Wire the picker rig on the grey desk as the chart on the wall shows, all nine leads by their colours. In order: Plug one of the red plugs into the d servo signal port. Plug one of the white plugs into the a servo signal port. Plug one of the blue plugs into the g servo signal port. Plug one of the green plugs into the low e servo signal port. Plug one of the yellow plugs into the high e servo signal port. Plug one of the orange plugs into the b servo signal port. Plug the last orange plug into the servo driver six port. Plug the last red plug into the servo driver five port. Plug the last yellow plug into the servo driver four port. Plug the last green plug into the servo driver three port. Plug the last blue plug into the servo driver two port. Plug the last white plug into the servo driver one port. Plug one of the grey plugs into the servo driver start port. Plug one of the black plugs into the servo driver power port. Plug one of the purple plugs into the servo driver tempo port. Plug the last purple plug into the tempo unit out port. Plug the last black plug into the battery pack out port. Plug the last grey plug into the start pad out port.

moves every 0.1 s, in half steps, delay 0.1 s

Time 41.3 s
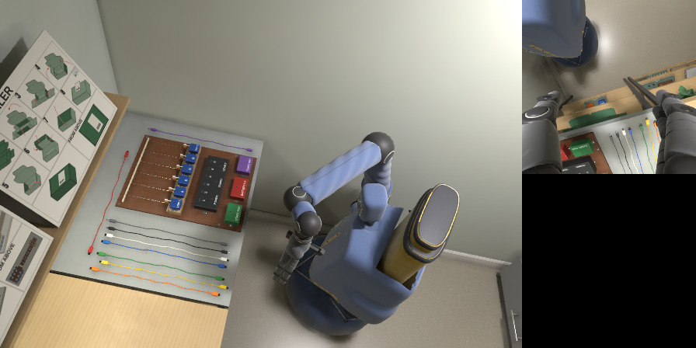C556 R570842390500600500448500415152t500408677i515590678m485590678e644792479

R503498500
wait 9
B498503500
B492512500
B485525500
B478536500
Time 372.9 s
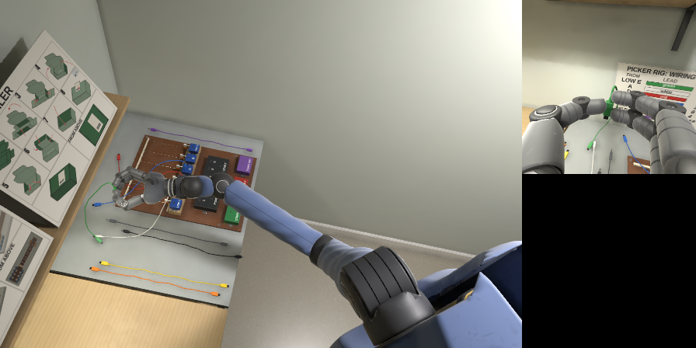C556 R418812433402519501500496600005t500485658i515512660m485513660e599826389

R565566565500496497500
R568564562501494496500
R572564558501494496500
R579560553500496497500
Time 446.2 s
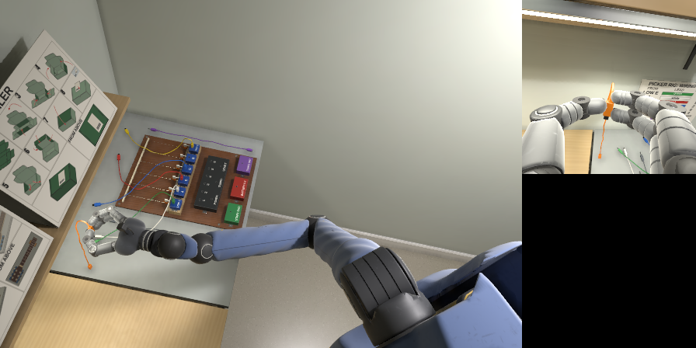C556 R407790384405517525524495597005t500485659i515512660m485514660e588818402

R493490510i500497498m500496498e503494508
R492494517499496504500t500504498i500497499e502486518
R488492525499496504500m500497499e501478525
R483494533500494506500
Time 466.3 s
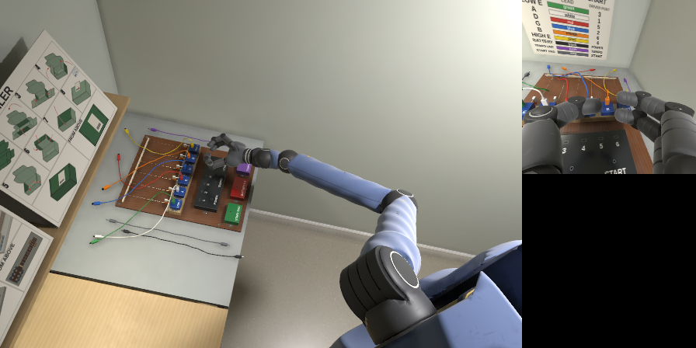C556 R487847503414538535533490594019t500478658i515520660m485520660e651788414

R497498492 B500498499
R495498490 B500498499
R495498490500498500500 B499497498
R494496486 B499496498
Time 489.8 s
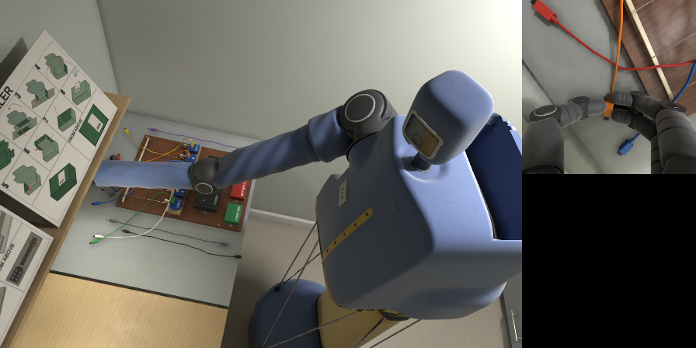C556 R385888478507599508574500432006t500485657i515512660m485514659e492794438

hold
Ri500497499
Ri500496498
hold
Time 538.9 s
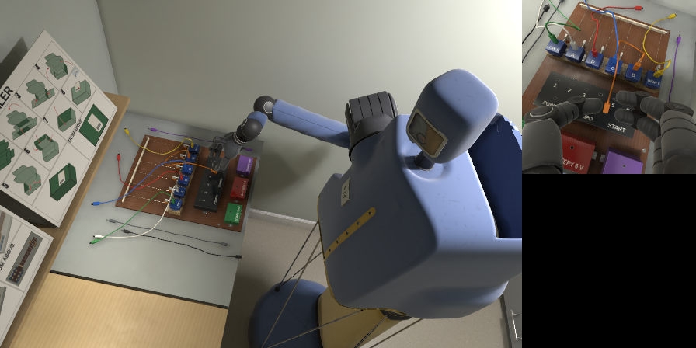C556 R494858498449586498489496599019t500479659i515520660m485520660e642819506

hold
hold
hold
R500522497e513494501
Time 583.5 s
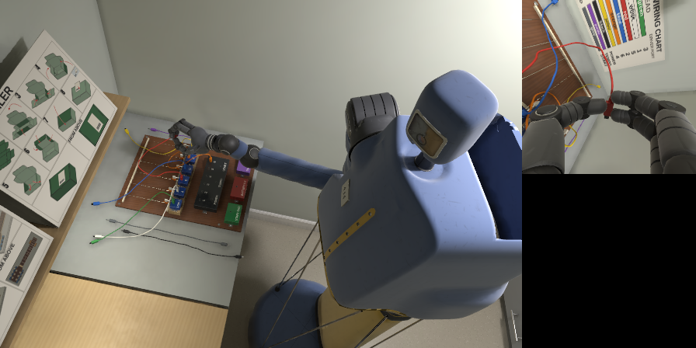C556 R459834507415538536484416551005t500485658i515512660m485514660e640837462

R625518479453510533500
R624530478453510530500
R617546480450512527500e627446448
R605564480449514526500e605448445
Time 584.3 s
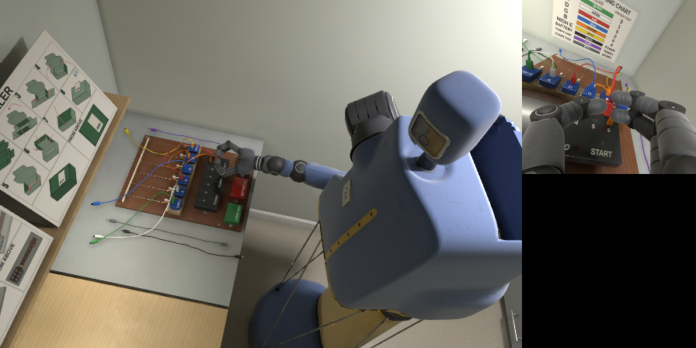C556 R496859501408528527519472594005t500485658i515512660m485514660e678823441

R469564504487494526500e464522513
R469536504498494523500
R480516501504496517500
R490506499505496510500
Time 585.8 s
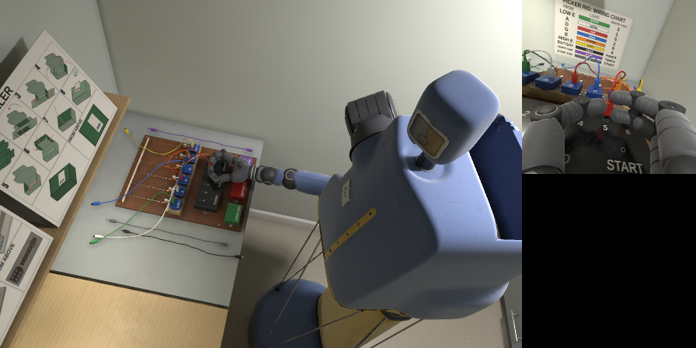C556 R489870502403511521519479596005t500485658i515512660m485514660e670827443

R499500499
R497504500
R499504501
R499504501
R500504500
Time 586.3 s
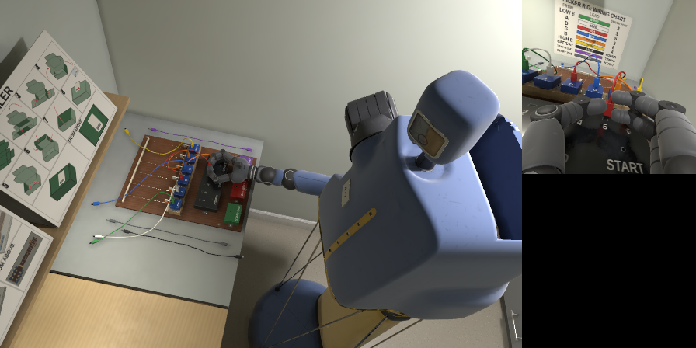C556 R488871502403511522519479596005t500485658i515512660m485514660e670828444

R501504499
R501502499
R500502497
R499502499
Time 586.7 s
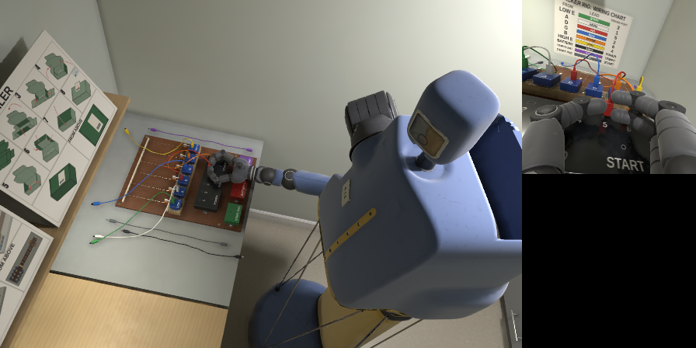C556 R488872502403511521519479596005t500485658i515512660m485514660e669828444

R500504497
R501498499
hold
hold
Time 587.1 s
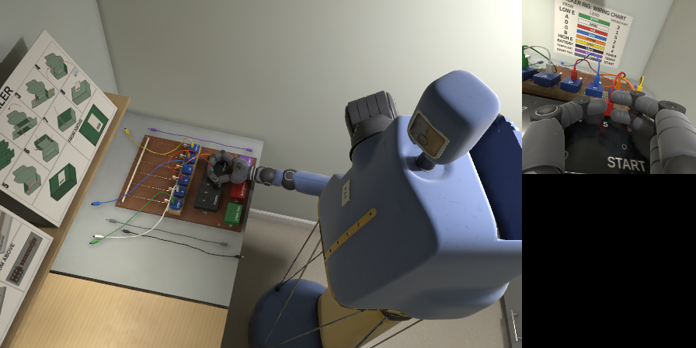C556 R488872502403511522519480596005t500485658i515512660m485514660e669828444

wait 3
R499498499
R497498497
hold
R498498496
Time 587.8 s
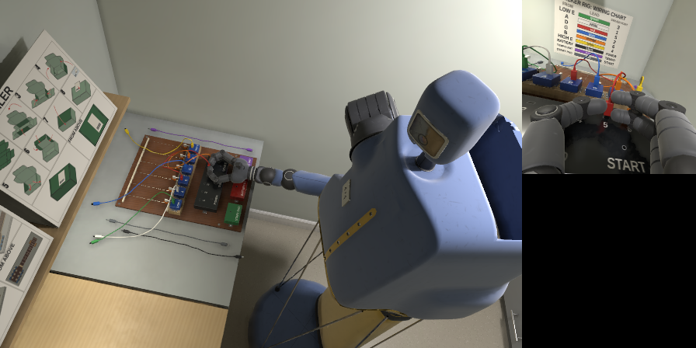C556 R488872502403511521519480596005t500485658i515512660m485514660e669828444

R497498497
R497500497
hold
R498500496
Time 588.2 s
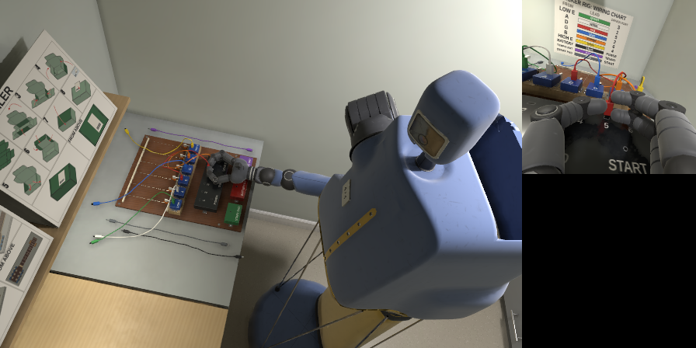C556 R488872502403511522519479596005t500485658i515512660m485514660e669828444

hold
R500500497
R500502500
hold
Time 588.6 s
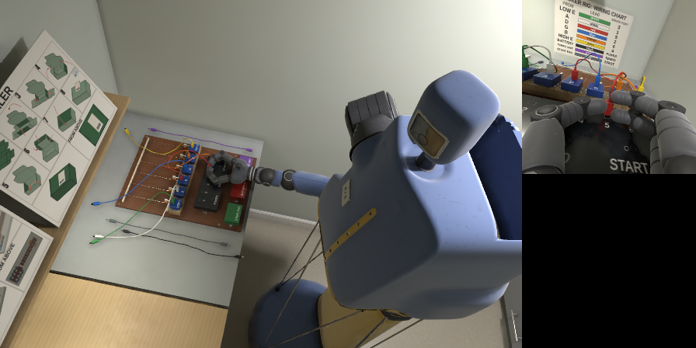C556 R488872502403511522519479596005t500486658i515512660m485514660e669828443

hold
hold
R499502499499502501500t500507496i500494497m500493497
R500502500496502502500t500510494i500491495m500491496
R500504500494502500500
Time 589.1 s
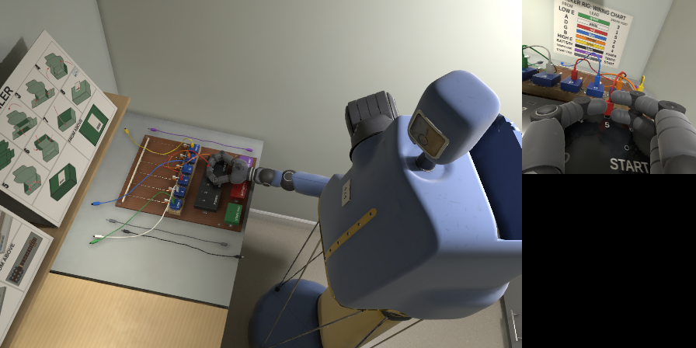C556 R488873502403511522520480596005t500486658i515512660m485514660e669828443

R500504500494502500500
R500506500496498502500
R500506500496496502500
R499508501497500500500
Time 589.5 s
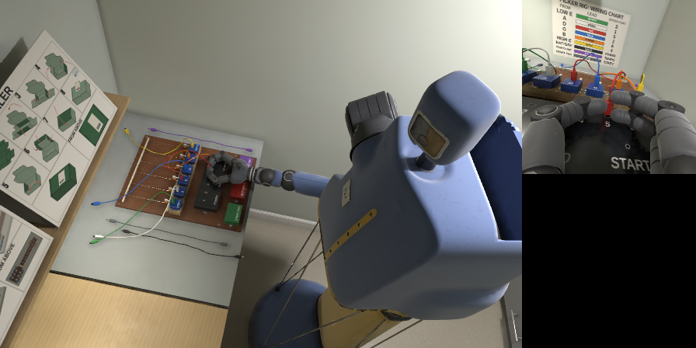C556 R488873502403511521519485597004t500486658i515511660m485514660e668828443

R499506499499504499500
R499508499499502499500
R499508499500498500500
hold
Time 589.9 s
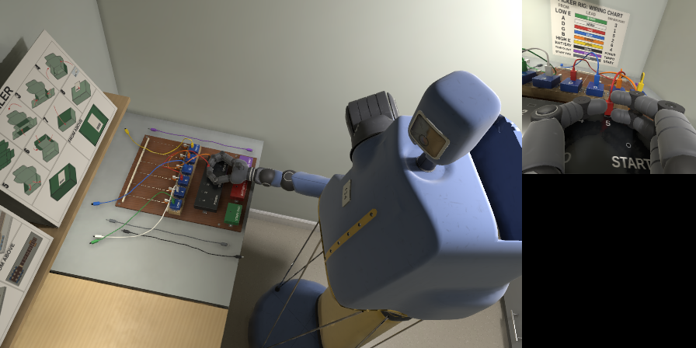C556 R488873502403511521520485597004t500486658i515511660m485514660e668829443

R499508499500498500500
hold
R499502499
Rt500508496i500494497m500492497
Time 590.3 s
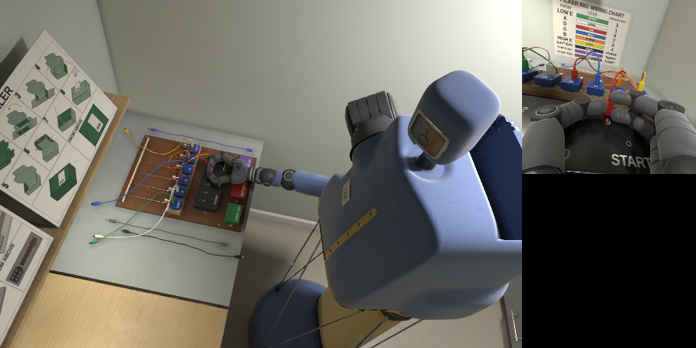C556 R488874502403511521519485597004t500486658i515511660m485514660e668829443

R499500499t500503499i500498499m500497499
R500498497t500499500i500501500m500501500
Rt500498500i500502500m500502500
Rt500496500i500504500m500504500
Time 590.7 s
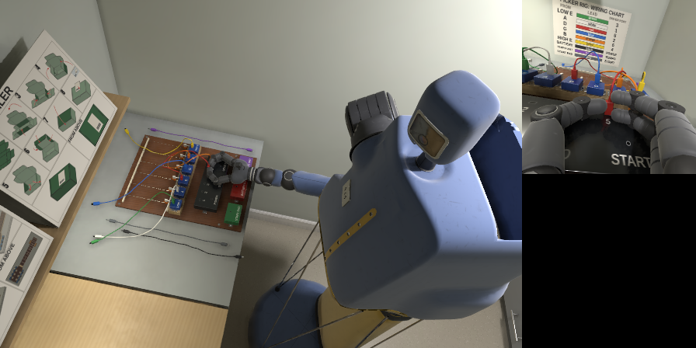C556 R488874502403511521519485597006t500485658i515512660m485515660e668828443

R501496499t500496500i500504500m500504500
R503496497
Rm500502500
Ri500503500m500499500
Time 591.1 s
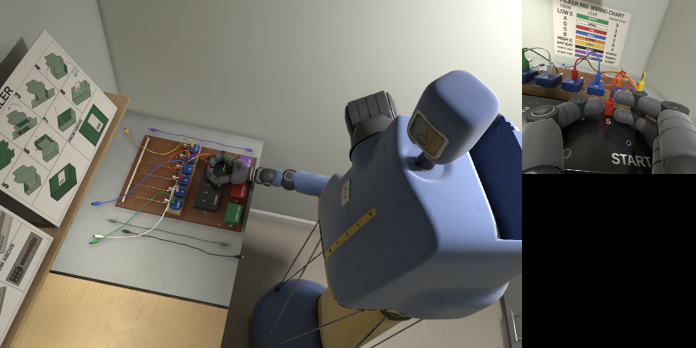C556 R488874502403511521519485597014t500481658i515516660m485519660e669828443

R501498499i500502500m500499500
hold
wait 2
R506494497
R515490495
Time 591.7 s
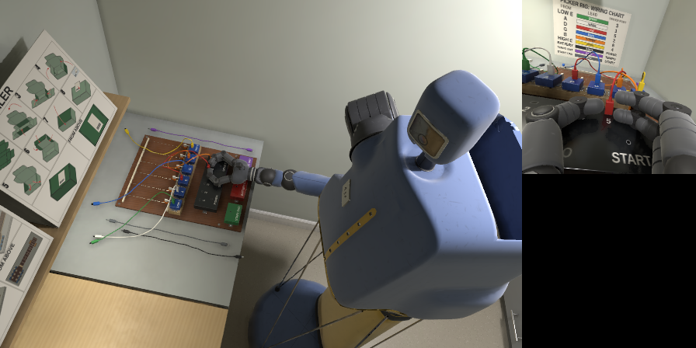C556 R489874502403511521519485597015t500481658i515518660m485518660e669828443

R528486493
R535478492503500500500t500498500i500502499m500502500
R532448492520504496500
R524420495539506493500i500502500
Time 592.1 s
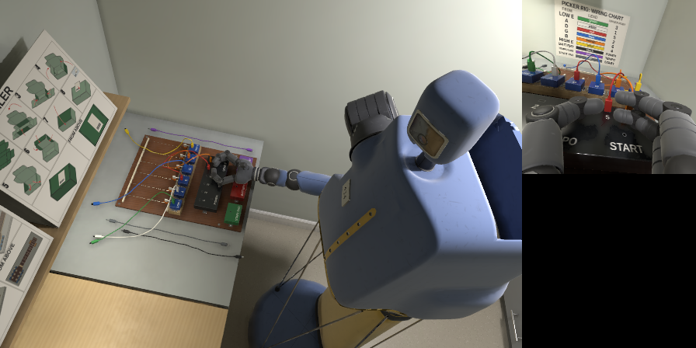C556 R495870501403511521519483597016t500480658i515519660m485519660e676824440

R507406501551504492500
R493412507551500489500
R490444507534500493500
hold
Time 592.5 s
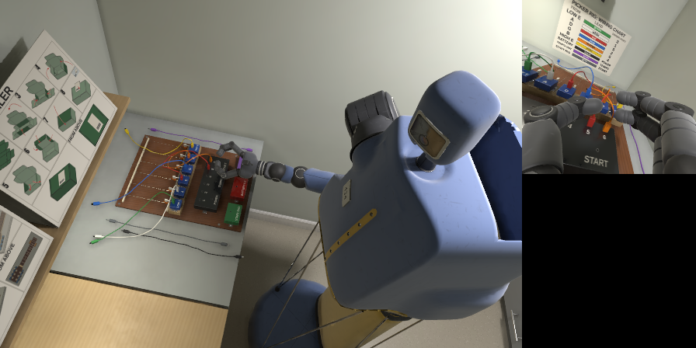C556 R496851502404510527518450585018t500479658i515520660m485520660e680821442

hold
hold
hold
Re492506485
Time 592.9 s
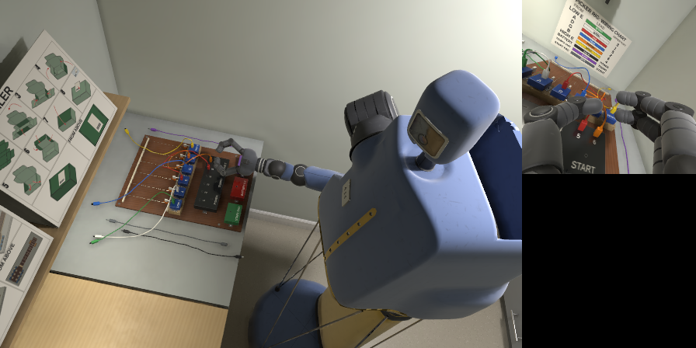C556 R496851502404509527519448584018t500479658i515520660m485520660e680821442

R499498499e484512464
Re478516450
Re480514454
hold
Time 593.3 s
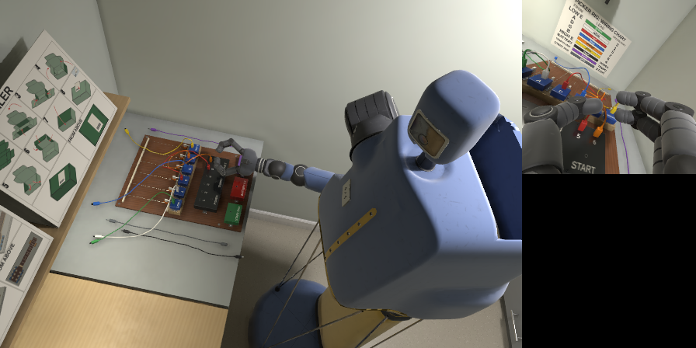C556 R495851502404509527519448584018t500479658i515520660m485520660e677824432

hold
hold
R482476508522496493500
R460452517546494485500
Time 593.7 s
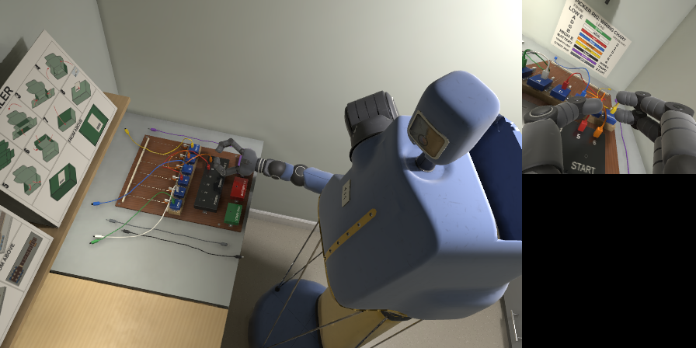C556 R495851502404509527518447583018t500479658i515520660m485520660e676825434

R446448523554492482500
R442458525556492481500
R439468525554494479500
R436476525553494478500
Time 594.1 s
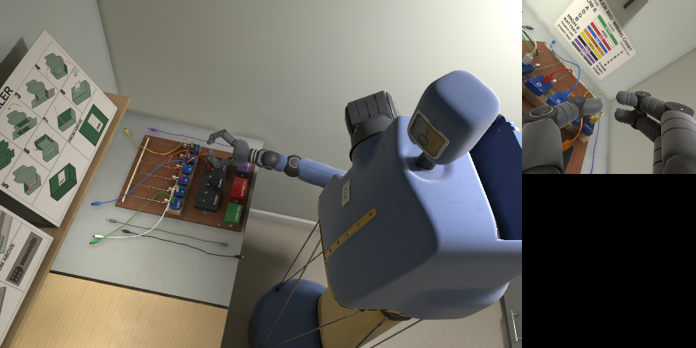C556 R484841508404511526505417555018t500479658i515520660m485520660e669828449

R434480524553494478500
R433484525553496475500
R433488525551496474500
R432492524550496473500
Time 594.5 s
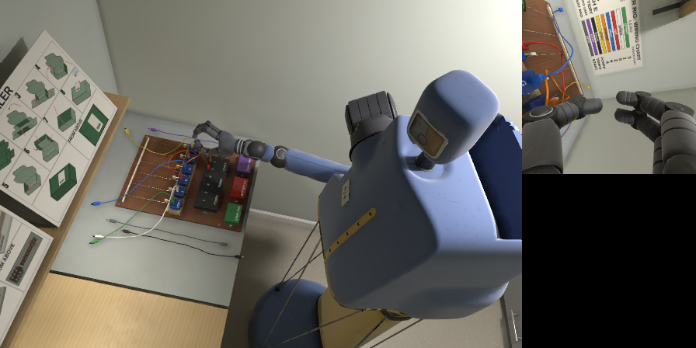C556 R469838514405517528488403519018t500479658i515520660m485520660e656831464

R432494527548498471500
R430498525548498468500
R429500527548496466500
R429500527547496464500
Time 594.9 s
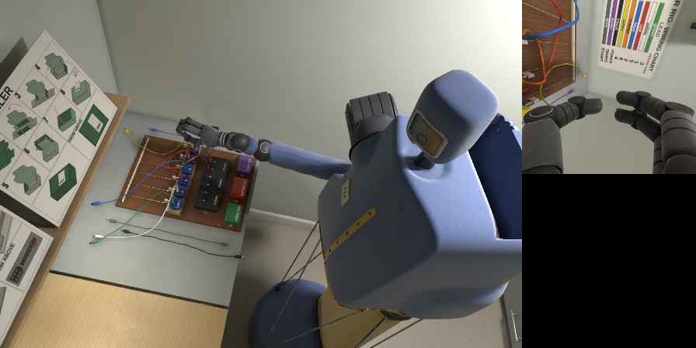C556 R454838520409526533467407483018t500479658i515520660m485520660e640834476

R428502528544498461500
R425506528542498460500
R422510529538496456500
R422514531535496453500
